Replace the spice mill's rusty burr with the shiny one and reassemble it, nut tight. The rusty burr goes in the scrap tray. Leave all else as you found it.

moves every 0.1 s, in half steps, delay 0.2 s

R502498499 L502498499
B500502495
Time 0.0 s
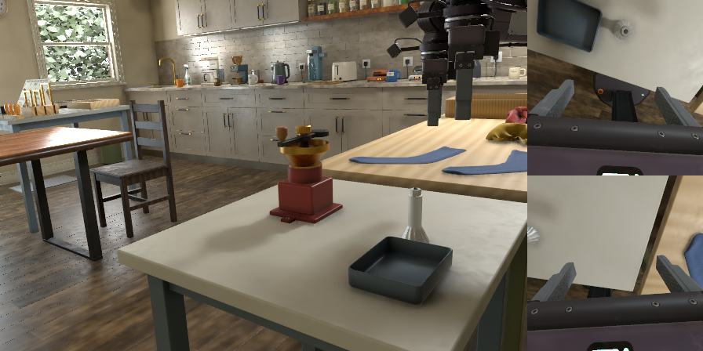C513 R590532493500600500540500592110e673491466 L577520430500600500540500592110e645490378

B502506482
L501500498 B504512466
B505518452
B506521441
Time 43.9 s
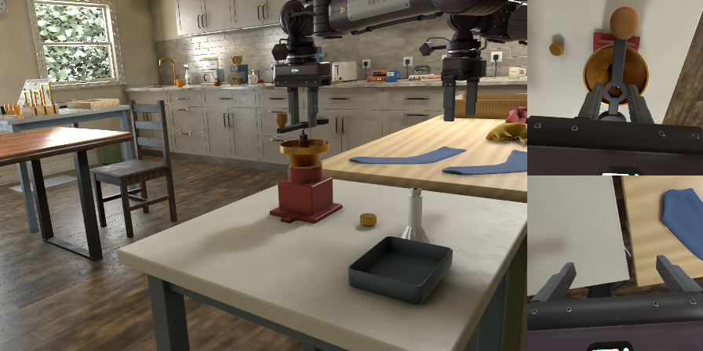C513 R608532504500600500570500571110e676491448 L519528490499600501421499562033e574472417

L509514402
L511532400498500499500
L510542406
L510552413
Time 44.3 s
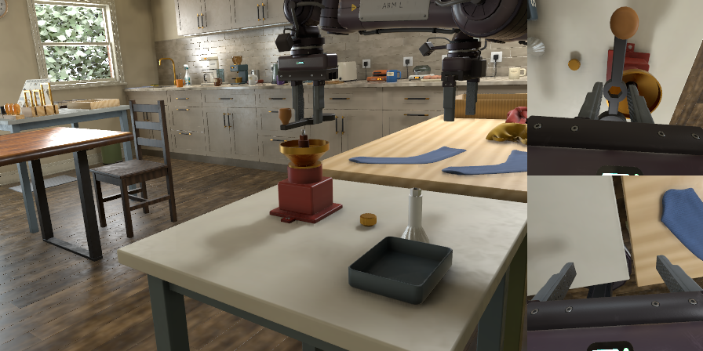C513 R608532503500600500570500571110e676491448 L521527473499600501421499562033e579481404

L509560419500500500500
L509568425
L509574433
L508582444
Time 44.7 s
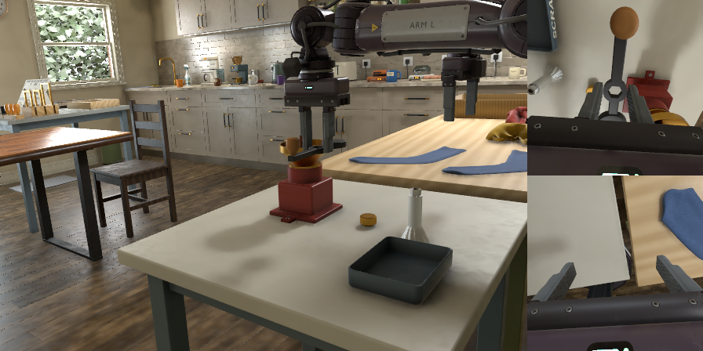C513 R608532503500600500570500571110e676491448 L522538453500600500421500562033e587488390

L506588453
L506590467e507502496
L503586481
L501566489
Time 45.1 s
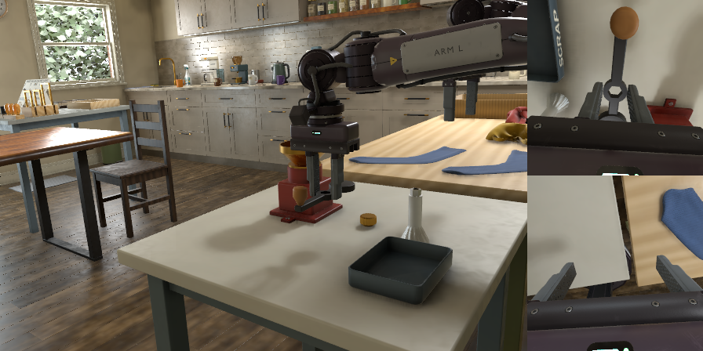C513 R608532503500600500570500571110e676491448 L524557441500600500421500562033e594490385

L503542497
L502520499
hold
hold
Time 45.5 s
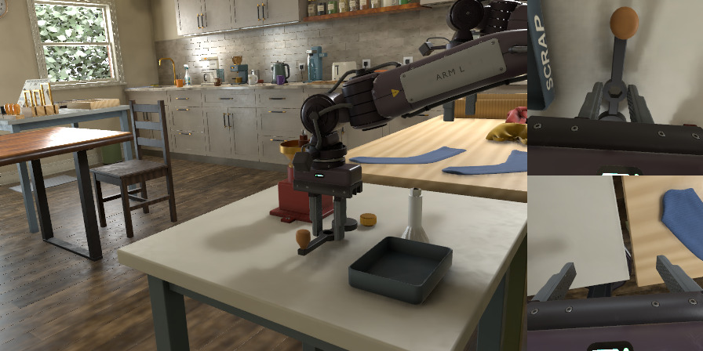C513 R608532503500600500570500571110e676491448 L524573438500600500421500562033e593490386

hold
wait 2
L502496501
hold
hold
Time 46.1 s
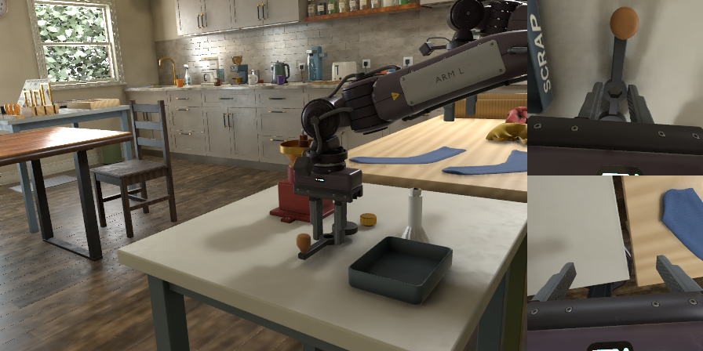C513 R608532503500600500570500571110e676491448 L524574438500600500421500562033e593490387

hold
L502504499
L502510499
L502512499
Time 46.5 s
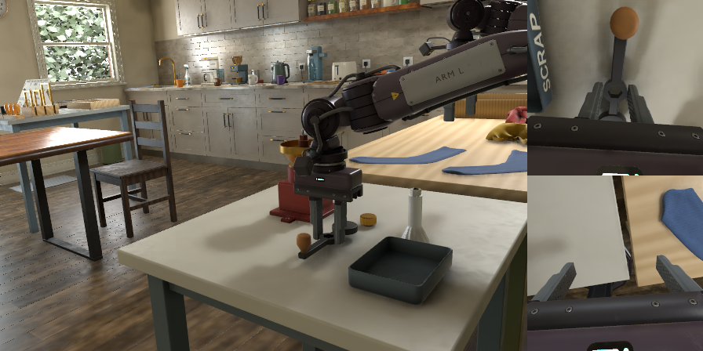C513 R608532503500600500570500571110e676491448 L524574438500600500421500562033e593490387

L502512501500500500517
L502506499
hold
hold
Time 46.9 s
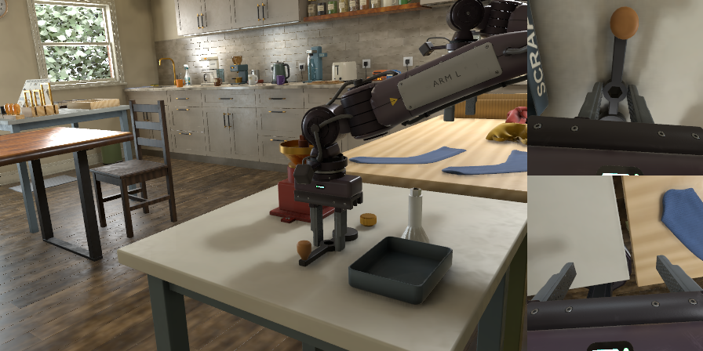C513 R608532503500600500570500571110e676491448 L524577439500600500421500562033e592490388

hold
hold
L502496499500500500474
L502480499
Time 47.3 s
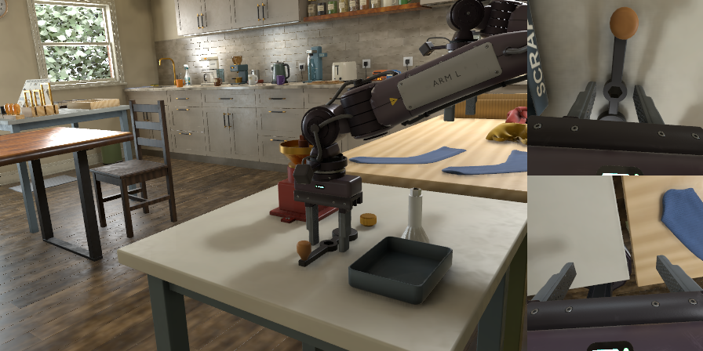C513 R608532503500600500570500571110e676491448 L524577438500600500421500562050e592490388

L502458501
L505436509
L506418521
L507412533
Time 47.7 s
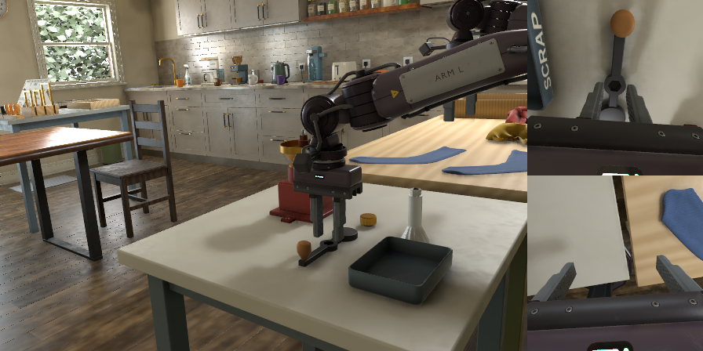C513 R608532503500600500570500571110e676491448 L524571439500600500421500561024e593490387

L508414547
L508422560
L509428566
L511432572
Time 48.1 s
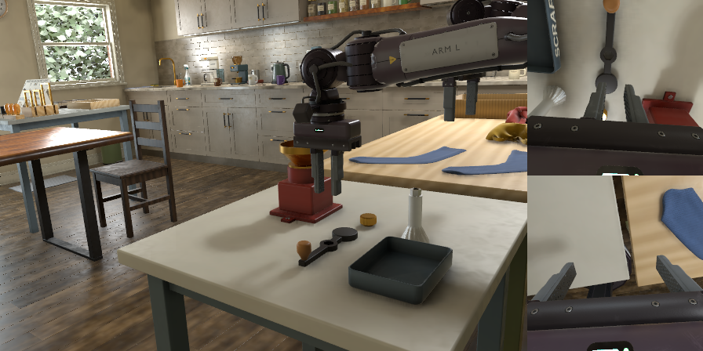C513 R608532503500600500570500571110e676491449 L525552448500600500421500562024e593490387

L512438576
L511446582
L512454584
L513468579
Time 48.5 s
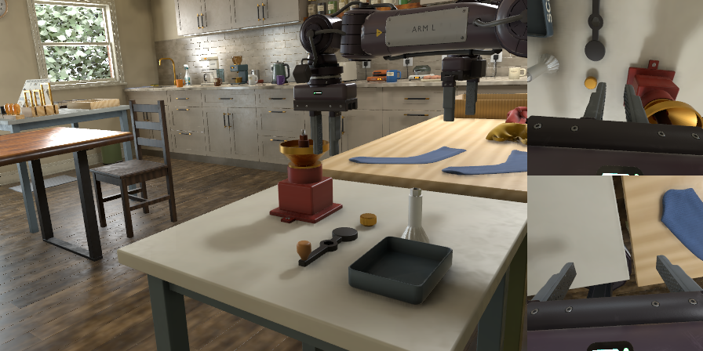C513 R608532503500600500570500571110e676491448 L527538464500600500421500562024e586487394

L512486569
L508510545
L504530522
L502536506
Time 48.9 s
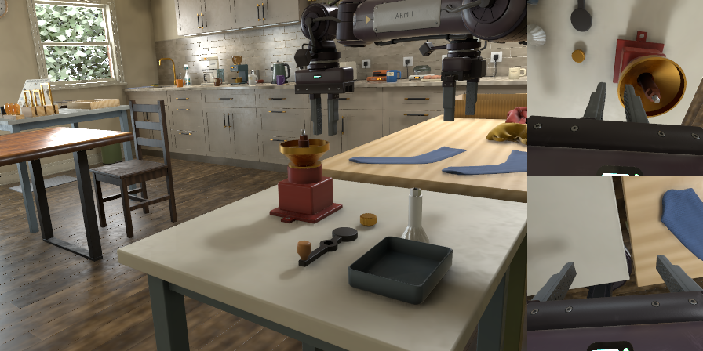C513 R608532504500600500570500571110e676491448 L529533481500600499421500562024e582481406

L502532499
L501518498
hold
hold
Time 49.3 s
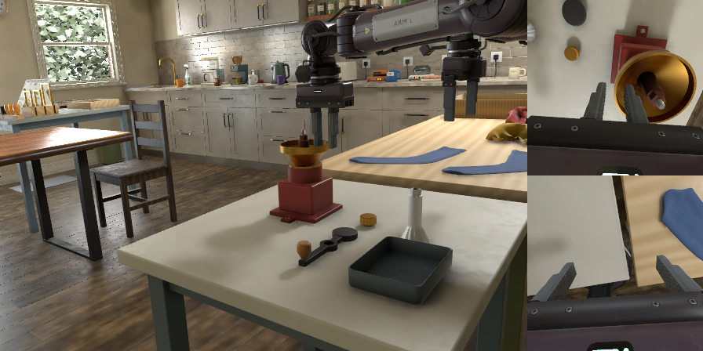C513 R608532504500600500570500571110e676491448 L529540483500600500421500562024e582480410

L501500496
L498500494501500502476
hold
L501498498
hold
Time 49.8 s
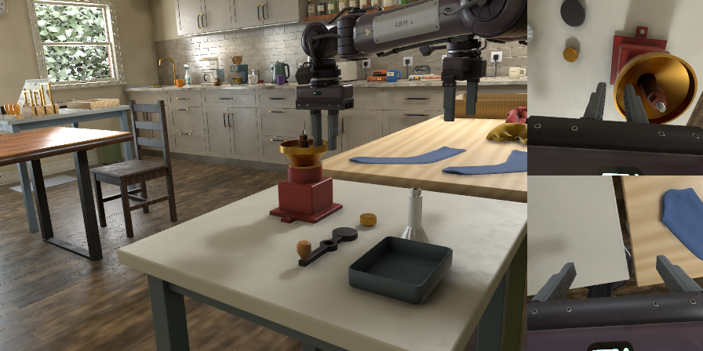C513 R608532504500600500570500571110e676491448 L529541483499600500421500562024e582480409

hold
hold
L501496498
L501484498
L501466498
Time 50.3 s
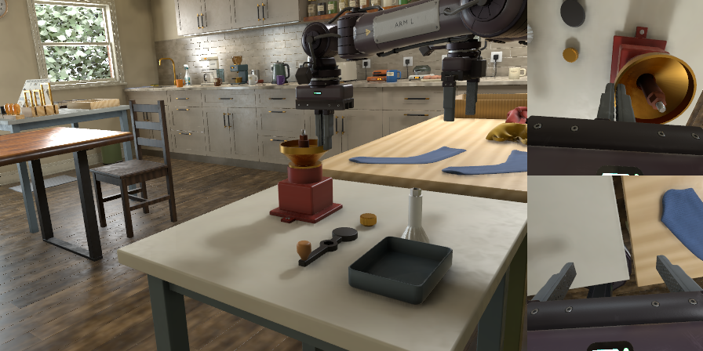C513 R608532504500600500570500571110e676491448 L529541483499600500421500562002e582480409

L501444498502500499500
L501424498
L502414499
L501416498
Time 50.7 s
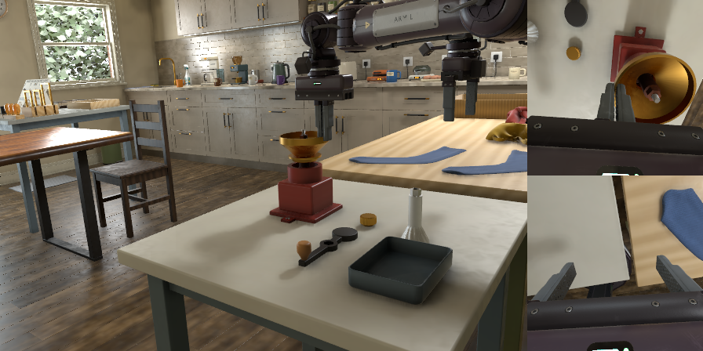C513 R608532504500600500570500571110e676491448 L529534483500600500421500562002e582480409

L493432489
L482454478
L463482456
L448504435
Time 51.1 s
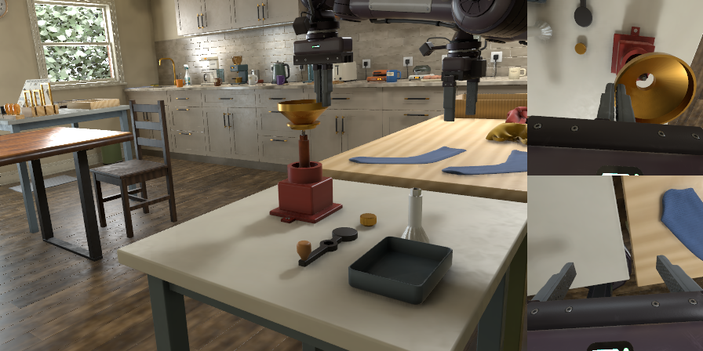C513 R608532504500600500570500571110e676491448 L528517482500600500421500562002e578479408

L439526425
L436540424
L441552427
L443558432
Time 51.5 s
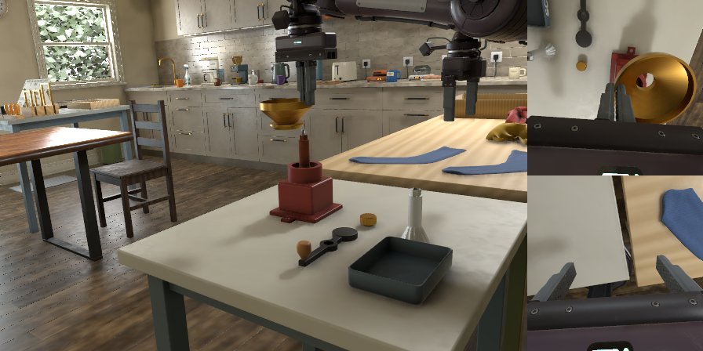C513 R608532504500600500570500571110e676491448 L518518470500600501421500562002e576481402

L448566437
L451572441
L457580447
L463584456
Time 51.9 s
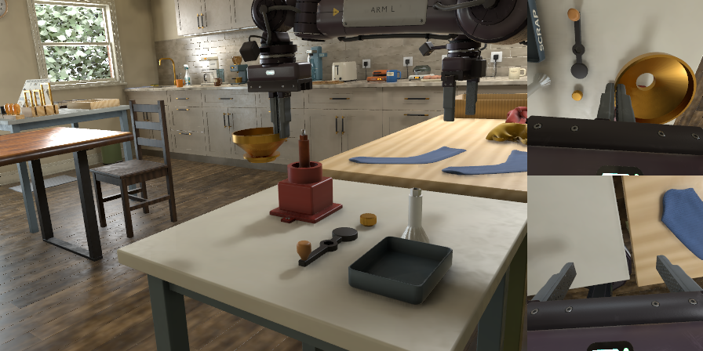C513 R608532503500600500570500571110e676491448 L505531454501600501421500562002e575482398

L473588468e477490500
L484588477
L493572489501500502500
L499548496
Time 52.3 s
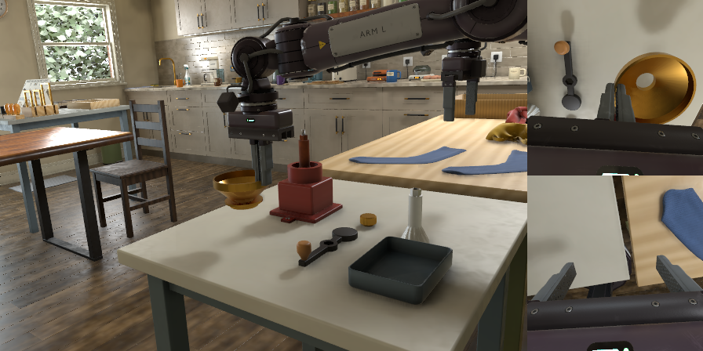C513 R608532503500600500570500571110e676491448 L496551444501600500421500562002e572481397

L502520499
hold
hold
hold
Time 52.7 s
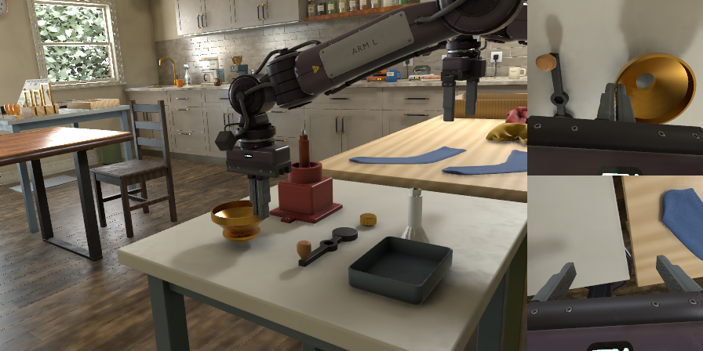C513 R608532503500600500570500571110e676491448 L494563443500600500421500562002e569479399

hold
hold
L502504499
L504510499
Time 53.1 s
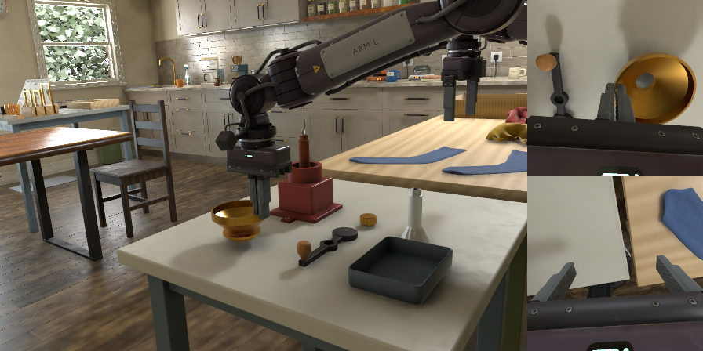C513 R608532503500600500570500571110e676491448 L495563443500600500421500562002e569479399

L502510499
L502508499500500500522
L502504499
hold
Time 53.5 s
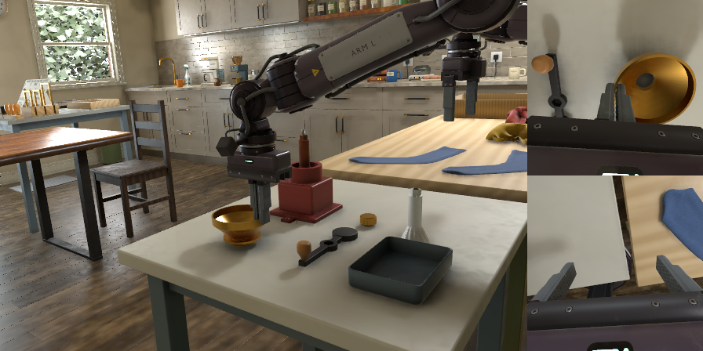C513 R608532503500600500570500571110e676491448 L495566443500600500421500562002e568478399

L504498499
hold
hold
hold
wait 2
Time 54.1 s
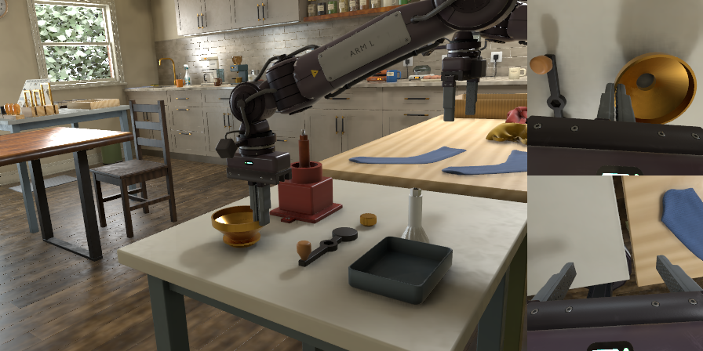C513 R608532503500600500570500571110e676491448 L494566443500600500421500562002e567478400

hold
L504494499500500500520
L504476499
L505454503
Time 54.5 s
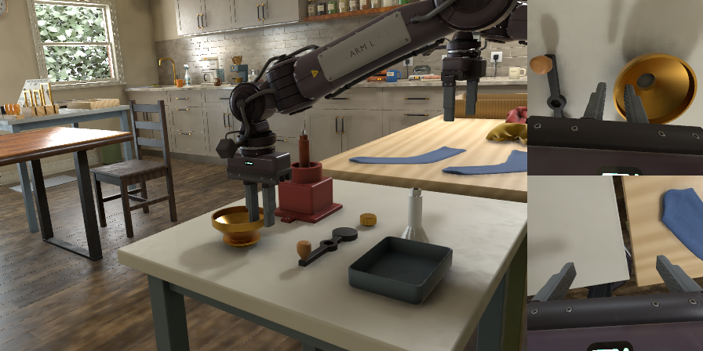C513 R608532503500600500570500571110e676491448 L495566443500600500421500562024e567478400

L513432519
L522420538
L531422554
L538428566
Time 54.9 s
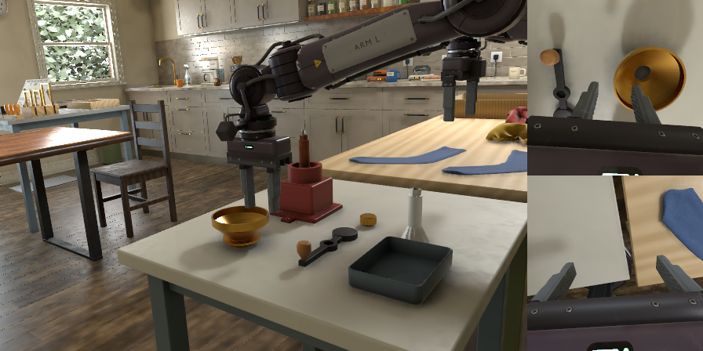C513 R608532503500600500570500571110e676491448 L496557445500600500421500562044e571480398

L540436574
L541442578
L544446581
L545452583
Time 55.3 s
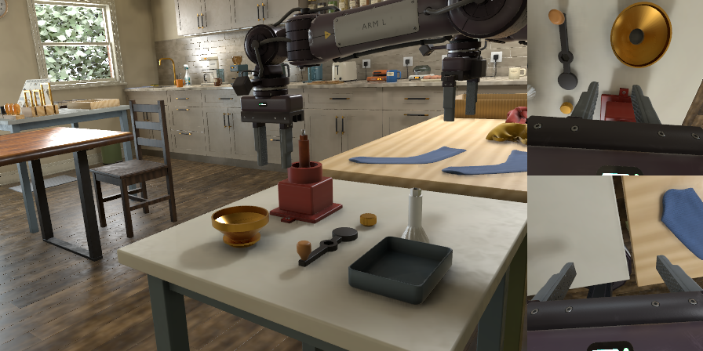C513 R608532503500600500570500571110e676491448 L503541459500600500421500562044e573480402

L547458585
L547464583
L539476570
L531492556
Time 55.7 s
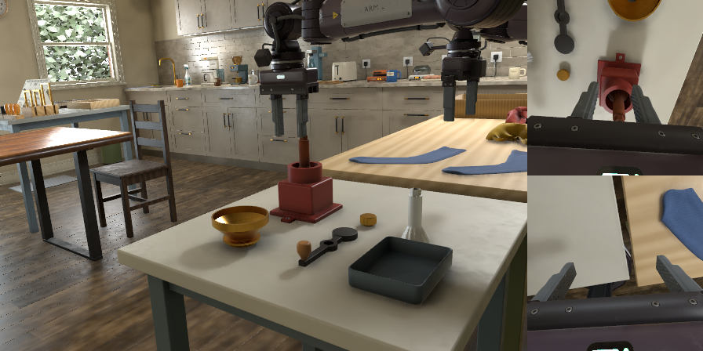C513 R608532503500600500570500571110e676491448 L512531478500600500421500562044e573475411

L519516532
L507536511
L503552497
L501560496
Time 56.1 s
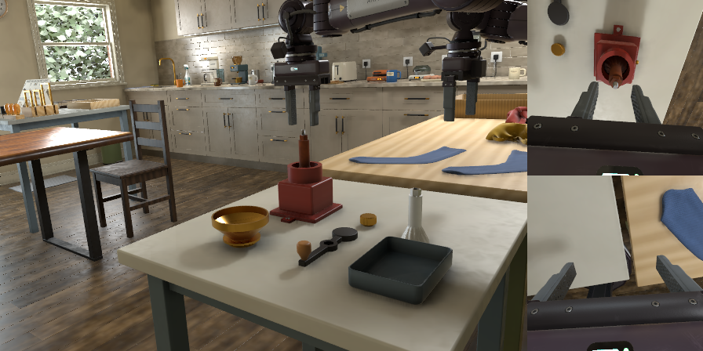C513 R608532504500600500570500571110e676491448 L519530491500600500421500562044e574470419

L501552498
L502538499
L501518498
L503502497
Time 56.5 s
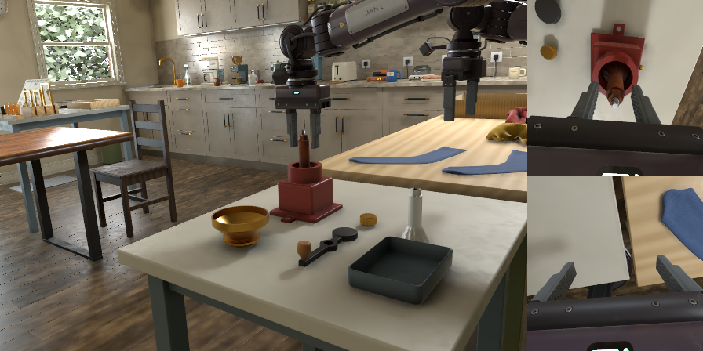C513 R608532503500600500570500571110e676491448 L519542491500600500421501562044e574468422

L503498495
hold
hold
hold
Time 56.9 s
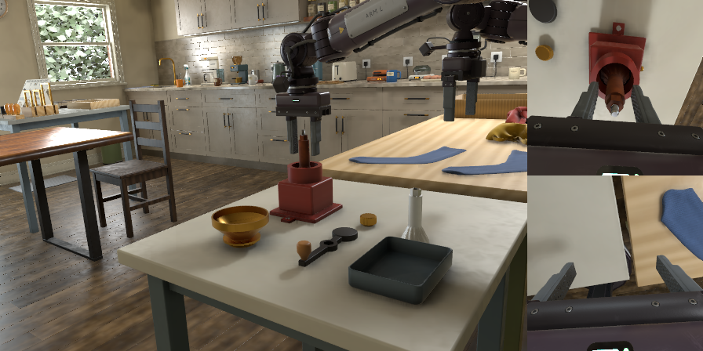C513 R608532504500600500570500571110e676491448 L519545491500600500421500562044e573467422

hold
L503496495
hold
L503498495
hold
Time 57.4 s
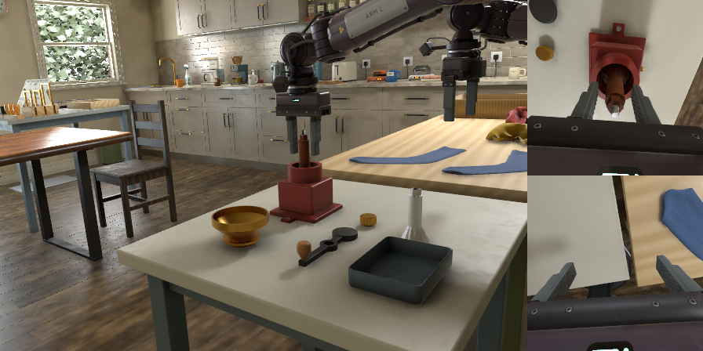C513 R608532504500600500570500571110e676491448 L519545491500600500421500562044e573467422

hold
hold
L499498496501500502468
hold
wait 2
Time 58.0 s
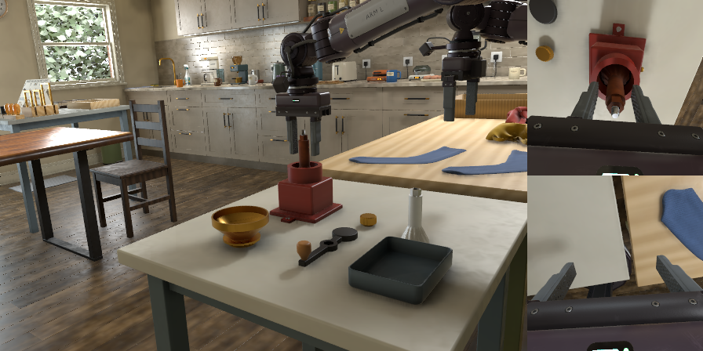C513 R608532504500600500570500571110e676491448 L519545491500600500421500562044e573467422

hold
hold
hold
hold
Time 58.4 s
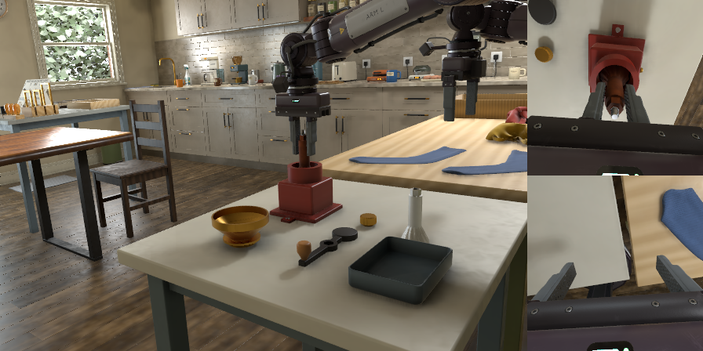C513 R608532504500600500570500571110e676491448 L519545491500600500421500562023e574467422

L503494497
L503482497
L501466498
L501444498
L503428497
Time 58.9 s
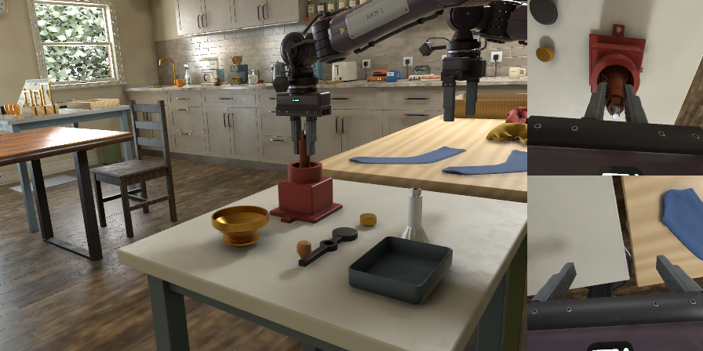C513 R608532504500600500570500571110e676491448 L519544491500600500421500562023e574468421

L501416498
L501412498
L501416498
L503424495
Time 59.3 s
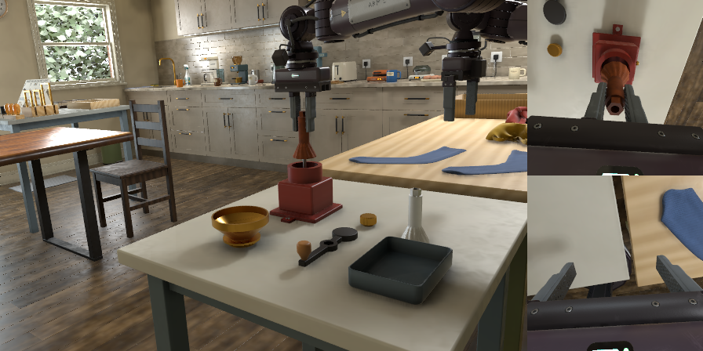C513 R608532504500600500570500571110e676491448 L519530491499600500421499562023e574470419

L508444483
L514464465
L523486438
L531500415e526552433
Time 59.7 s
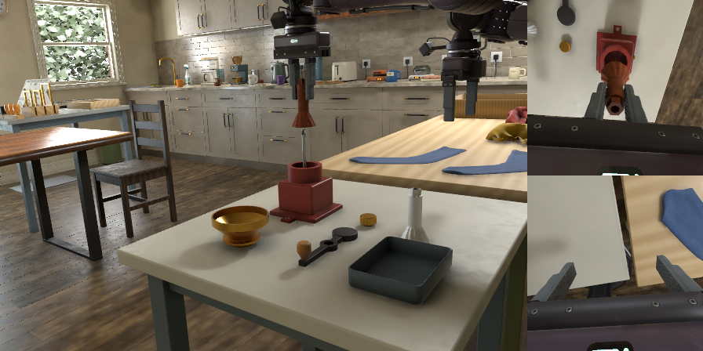C513 R608532504500600500570500571110e676491448 L519514489499600500421499562023e573471417

L537512405
L536518403
L536526403
L535530406
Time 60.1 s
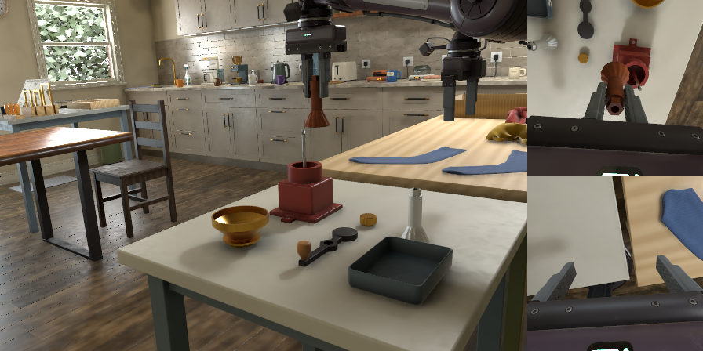C513 R608532503500600500570500571110e676491448 L526514473499600500421499562023e578482402

L536532408
L536534408
L536538408
L534538408
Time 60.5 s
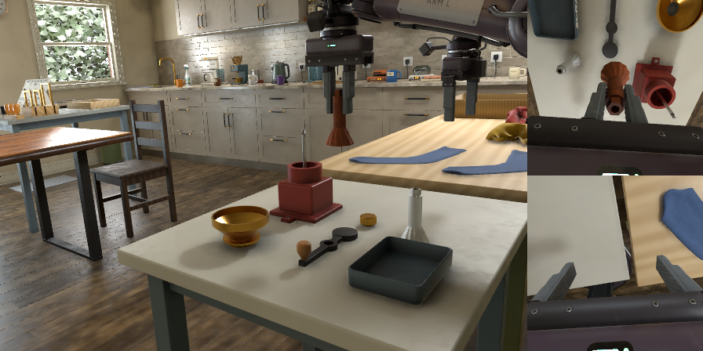C513 R608532503500600500570500571110e676491448 L533521452499600500421499562023e588489384

L534542410
L535546414
L534548418
L533552421
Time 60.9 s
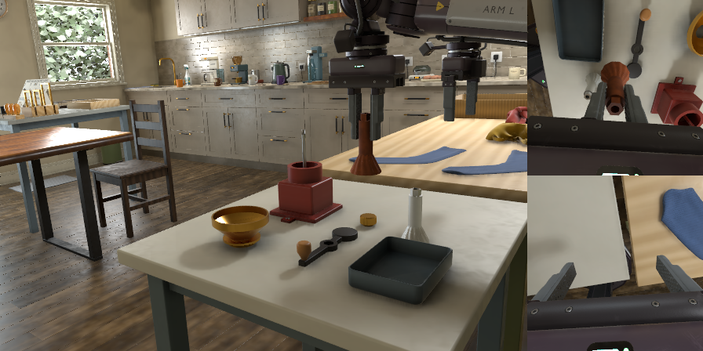C513 R608532503500600500570500571110e676491448 L541530432499600500421499562023e602491367

L529560428
L524566442
L515556465
L507540488
